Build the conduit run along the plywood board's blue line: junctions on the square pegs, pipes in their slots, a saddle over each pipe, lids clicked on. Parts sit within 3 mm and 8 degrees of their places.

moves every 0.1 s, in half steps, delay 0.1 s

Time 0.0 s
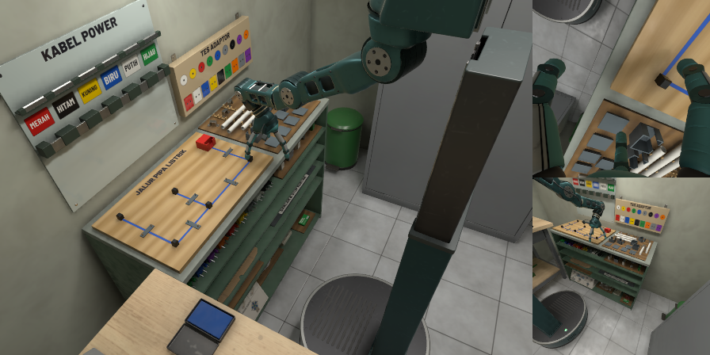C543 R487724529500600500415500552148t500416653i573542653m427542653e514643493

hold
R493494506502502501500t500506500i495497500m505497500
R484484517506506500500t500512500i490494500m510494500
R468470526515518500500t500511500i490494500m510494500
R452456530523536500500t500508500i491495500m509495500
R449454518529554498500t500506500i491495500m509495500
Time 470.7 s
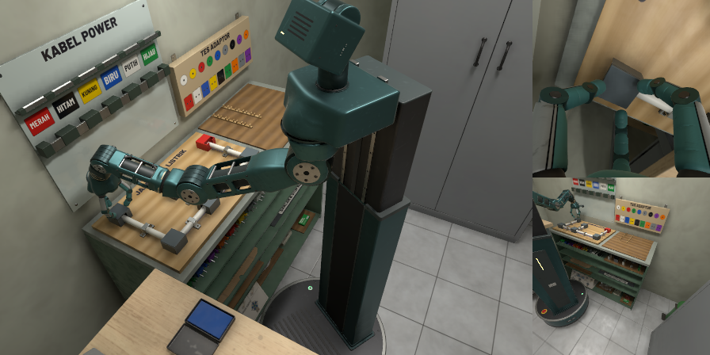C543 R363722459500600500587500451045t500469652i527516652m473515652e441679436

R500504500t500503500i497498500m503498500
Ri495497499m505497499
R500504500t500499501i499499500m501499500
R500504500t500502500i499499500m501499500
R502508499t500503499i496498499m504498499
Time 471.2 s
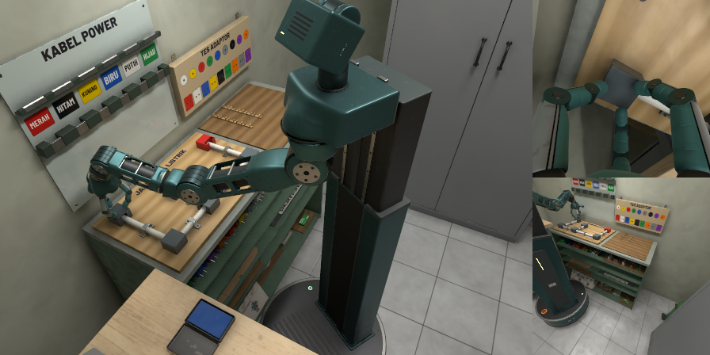C543 R363723459500600500587500451040t500471652i524514652m476514652e441679435

R502516499t500501500i499500500m501500500
R500522500t500501500i498499500m502499500
R499530498t500504499i495497498m505497498
R499538498t500507498i491495497m509495497
R500538500t500507498i490494497m510494497
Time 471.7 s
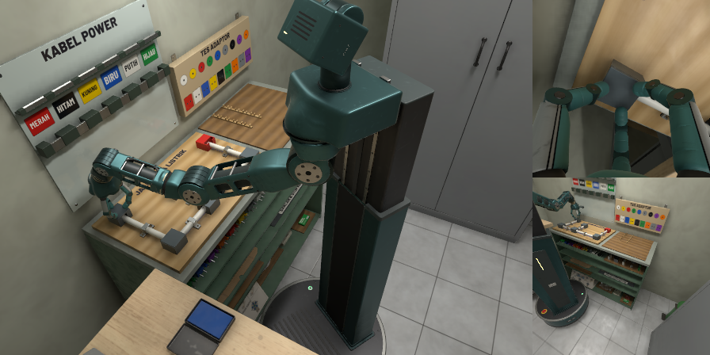C543 R363725459499600501587502451034t500474651i521512651m479512651e441680435

R502532499m506496498
R505518496i499499500m501499500
R509506495t500500502i503502502m497502502
R507502496t500496503i510506504m490506504
R505502496t500495502
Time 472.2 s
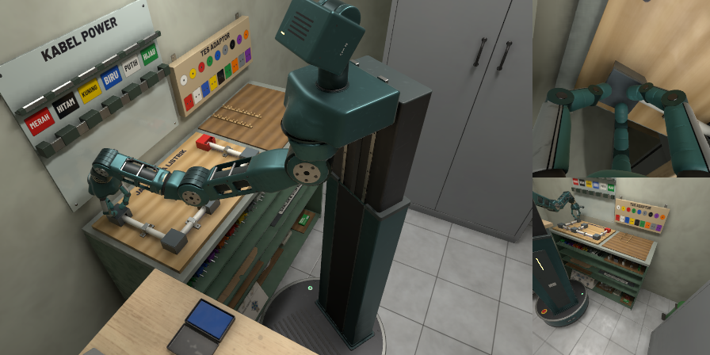C543 R362725459498600501587502451023t500476651i516509650m484509650e441680435

Rt500495502
Ri505503501m495503501
Rt500496501
R498502501500500500500t500496501i504502501m496502501
hold
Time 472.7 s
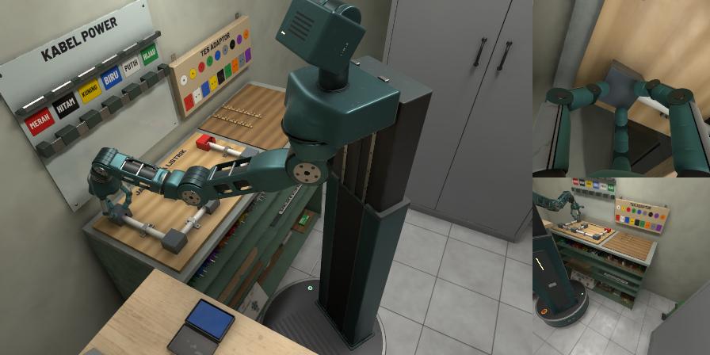C543 R363725459499600500587501450037t500473652i523513652m477513652e441680435

Rm498501501
R500502500t500501500i502501501
Rt500502499
R500500500t500499499i505503501m495503501
R500486500t500493500i511506501m489506501
R502466499t500487500i517510500m483510500
R504438499t500484500i515508499m485508499
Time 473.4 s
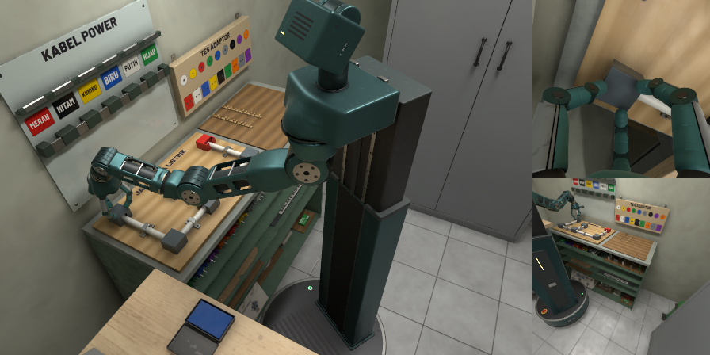C543 R363724459500600500587500450048t500469652i529517653m471516653e441679435

R512418497t500483500i513507499m487507499
R527406492t500483500i512507500m488507500
R546408487t500483500i513508500m487508500
R571434480t500483500i514508500m486508500
R592462474t500482500i515509500m485509500
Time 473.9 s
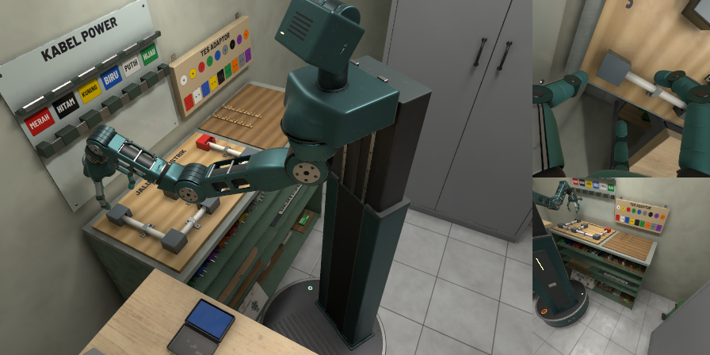C543 R368703458499600501587501450100t500442653i550529653m450529653e440678436

R598488473t500484500i515509500m485509500
R592502474499500496500t500489500i513508499m487508499
R571514480t500492500
R546520487t500494500
R523516494t500497499i501501500m499501500
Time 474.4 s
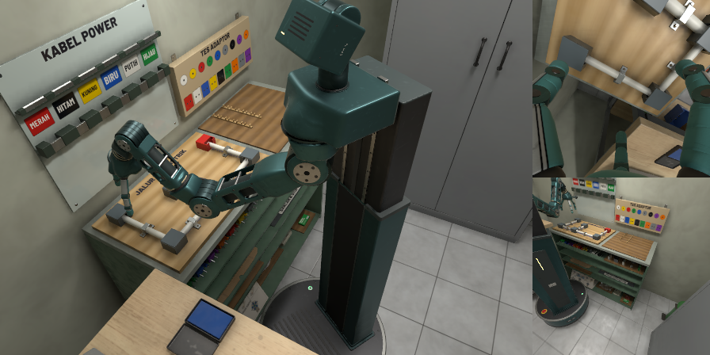C543 R391699451499600500587501450148t500418653i572541652m428541652e448692433

hold
hold
R500500500
hold
hold
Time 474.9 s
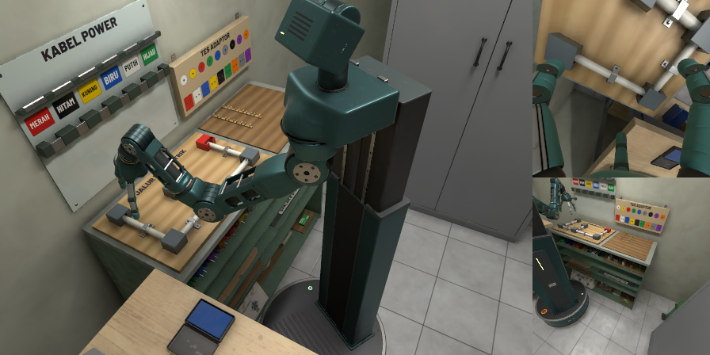C543 R394701451500600500587500450148t500416652i573542652m427542652e450694433

hold
hold
hold
hold
hold
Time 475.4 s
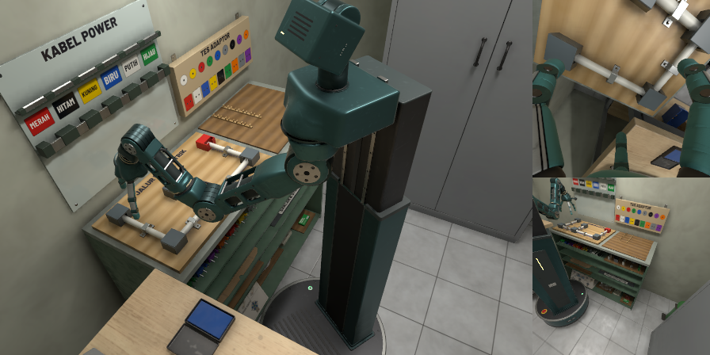C543 R394701451500600500587500450148t500416652i573542652m427542652e450694433

hold
hold
hold
hold
hold
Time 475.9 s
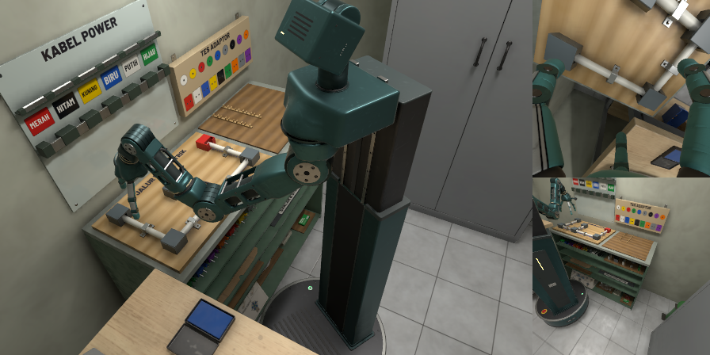C543 R394701451500600500587500450148t500416652i573542652m427542652e450694433

done
